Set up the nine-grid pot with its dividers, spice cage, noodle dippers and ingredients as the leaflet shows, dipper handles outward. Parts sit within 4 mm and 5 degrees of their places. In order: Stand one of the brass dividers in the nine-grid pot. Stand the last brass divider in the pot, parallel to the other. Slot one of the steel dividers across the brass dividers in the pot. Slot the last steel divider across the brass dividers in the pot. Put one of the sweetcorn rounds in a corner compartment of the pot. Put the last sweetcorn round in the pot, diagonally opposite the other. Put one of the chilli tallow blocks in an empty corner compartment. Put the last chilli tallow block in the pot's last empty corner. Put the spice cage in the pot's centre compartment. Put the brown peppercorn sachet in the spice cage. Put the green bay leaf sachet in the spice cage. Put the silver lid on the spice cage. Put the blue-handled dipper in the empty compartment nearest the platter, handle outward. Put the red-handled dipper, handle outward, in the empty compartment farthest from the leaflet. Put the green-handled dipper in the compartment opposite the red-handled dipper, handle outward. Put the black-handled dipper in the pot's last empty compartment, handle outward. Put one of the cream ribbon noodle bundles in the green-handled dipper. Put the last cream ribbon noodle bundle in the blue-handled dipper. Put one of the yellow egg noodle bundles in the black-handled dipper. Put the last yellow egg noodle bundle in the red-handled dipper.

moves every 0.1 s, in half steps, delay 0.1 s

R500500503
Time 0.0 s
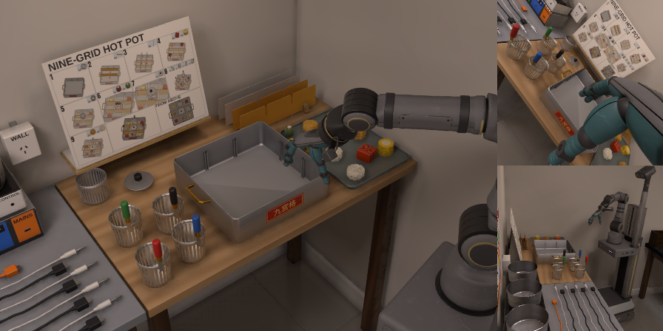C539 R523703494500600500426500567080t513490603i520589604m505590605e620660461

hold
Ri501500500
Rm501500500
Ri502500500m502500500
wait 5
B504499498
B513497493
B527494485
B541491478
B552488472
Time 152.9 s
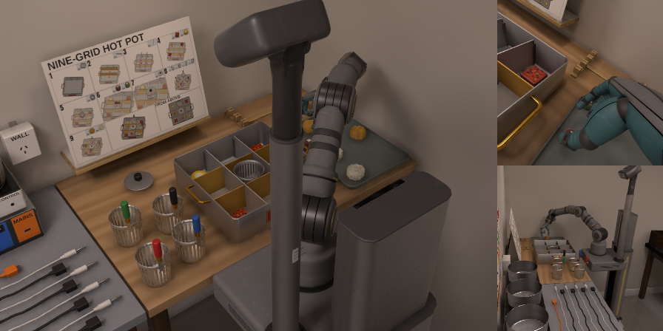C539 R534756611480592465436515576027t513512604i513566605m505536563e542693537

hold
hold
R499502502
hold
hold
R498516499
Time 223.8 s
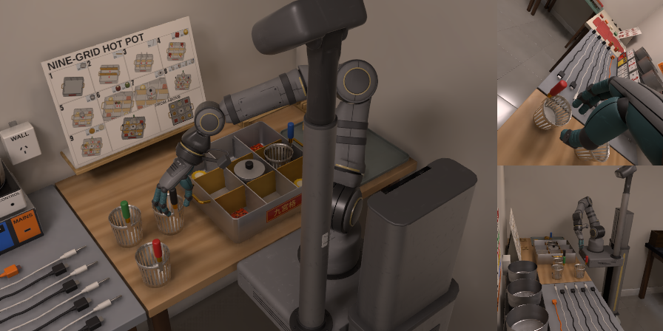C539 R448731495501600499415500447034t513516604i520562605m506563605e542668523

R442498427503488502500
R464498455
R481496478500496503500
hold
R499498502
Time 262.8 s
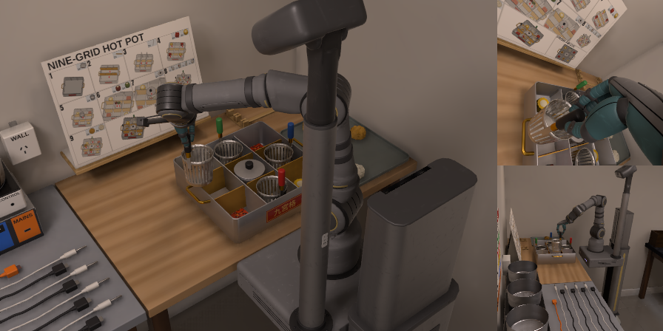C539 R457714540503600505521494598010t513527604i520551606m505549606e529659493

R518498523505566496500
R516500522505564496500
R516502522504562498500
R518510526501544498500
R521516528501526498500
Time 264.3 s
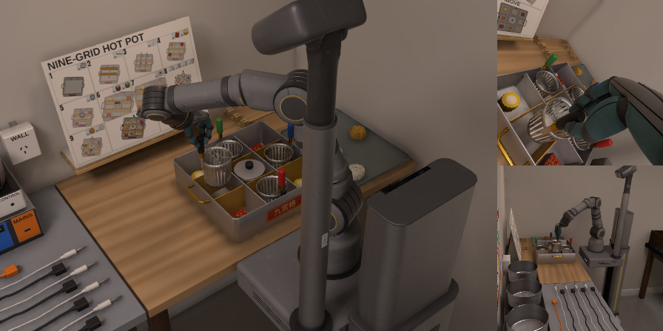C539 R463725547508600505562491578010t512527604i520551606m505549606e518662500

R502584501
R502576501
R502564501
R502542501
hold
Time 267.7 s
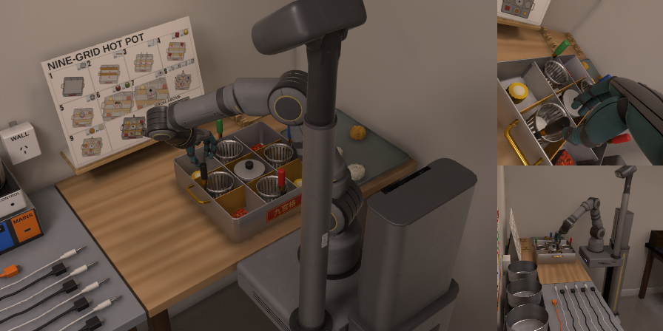C539 R463735547507600505562491578028t513519604i520560606m505560606e516663501

Rt500499500i500501500m500499499
Rt500493501i499508501m499491494
Rt500482501i497519501m499483482
Rt500475500i494525499m500478467
Rt500477498i494521497m501485467
Ri495512497
Rt500493498m501500489
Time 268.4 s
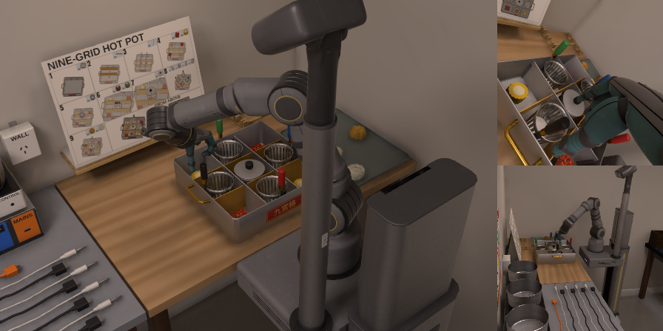C539 R463735547508600505562491578055t512494605i515587605m505537571e516663502

Rm500500494
hold
R512494504
R530486510
R560486520499504502500t500505501i500495501
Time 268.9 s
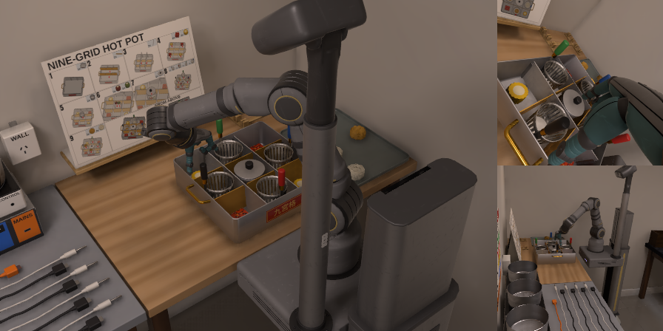C539 R464734547508600505562491578061t512489603i513589604m505536563e517663501

R593496530499508502500t500511501i500489501
R618510536499512502500t500509501i500492501
R633520540499512502500t500506500i500494500
R637524540498512503500
R637526540498510503500t500506501i500493501m500500499
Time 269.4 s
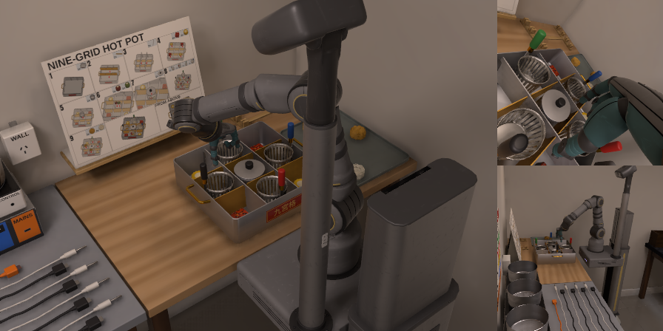C539 R483735553506600504567493574045t513499604i513579605m505536563e530659495

R637528540498510503500t500502500i500498500m500501500
R636528542499510502500m500501500
R637528540499512502500i500502500m500500501
R636526542499512502500
R637526540499512502500
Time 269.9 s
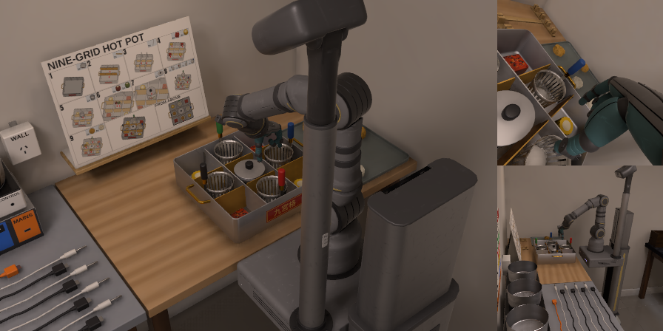C539 R510741561504600502572495569042t513502604i513577605m505537563e540659489

R637528540499510502500
R637528540500510503500
R637528540500510503500
R636528542500510503500
R636528542499512502500
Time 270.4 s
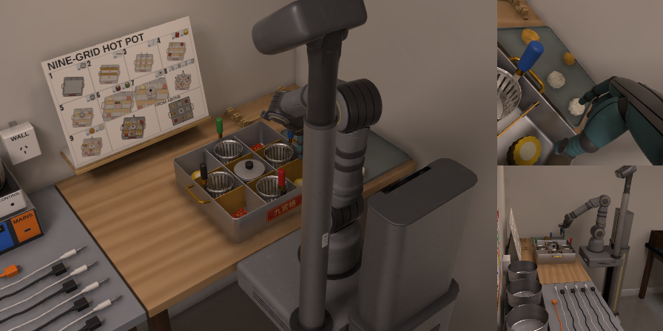C539 R538746569502600501577498564042t513502604i513577606m505537563e542659487

R632532541499512502500
R628542539500510500500
R606552532500508500500
R573558522
R539548514
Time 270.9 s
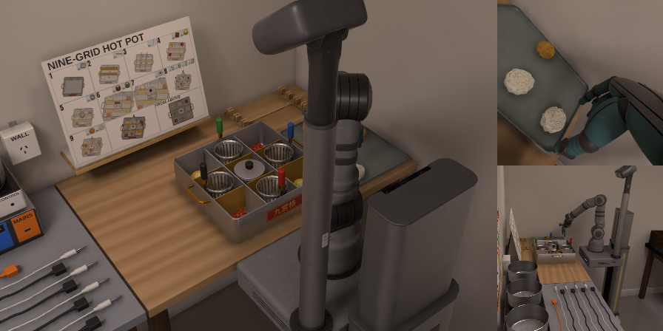C539 R562754576500600500581500559042t513502604i513577606m505537563e539659498

R517530508
hold
hold
hold
hold
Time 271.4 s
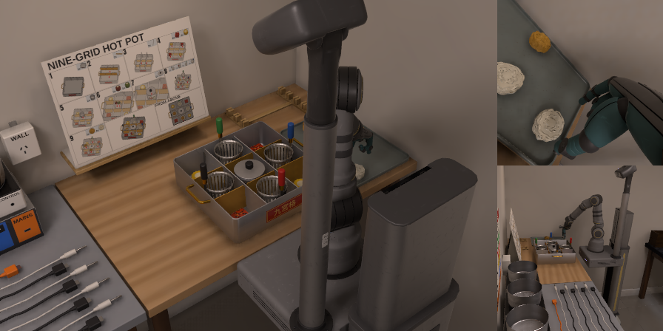C539 R566759577501600500581499558042t513502604i513577606m505537563e538660502

hold
R499500502
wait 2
R496518509
R493534512
R493552512
R494558508t500503500i500498500
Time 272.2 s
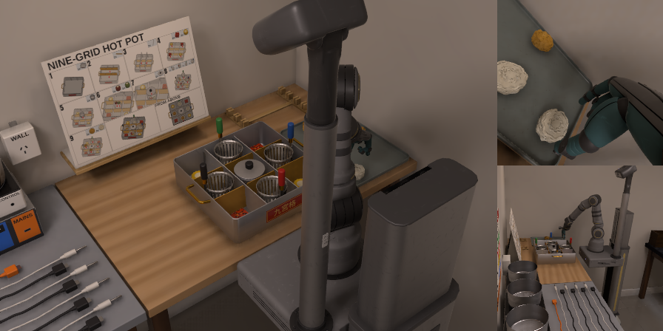C539 R565763578501600500581499558042t513502604i513577606m505537563e536661507

R498554503t500505500i500496500
R499542502502500501500t500505500
R499526502t500505500i500496500
Rt500504500i500496500
Ri500496500
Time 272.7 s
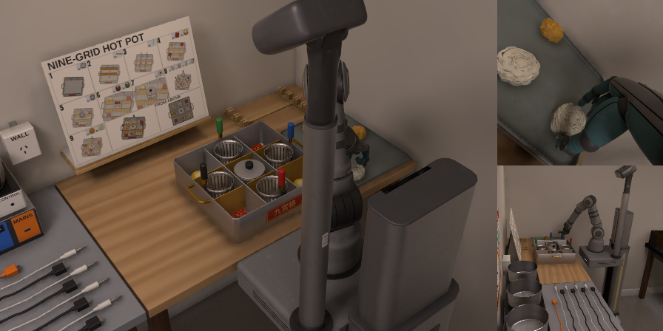C539 R565771579501600501581499558034t513508604i513572606m505537563e533663514

Rt500504500i500496500
Rt500504500i500496500
Rt500504500i500499500
Ri500497500m500500499
Rt501507499i501493499m500500497
R500486503i501492499
R499464504t501508499i501491499m500500497
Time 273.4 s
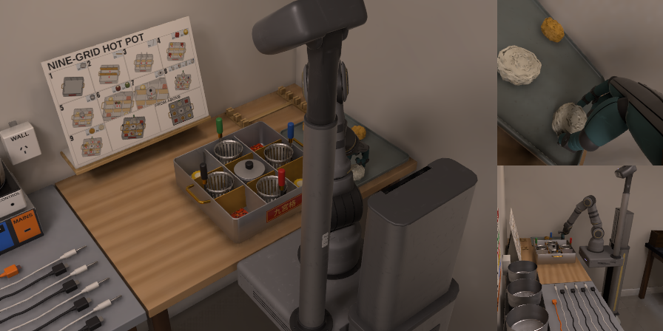C539 R565772579501600501581499558029t513511604i513568605m505537561e533663514

R489436512t500509499i500491499m500500497
R471414526
R446412545499498502500m500500497
R422426564496496502500
R406448579496494502500
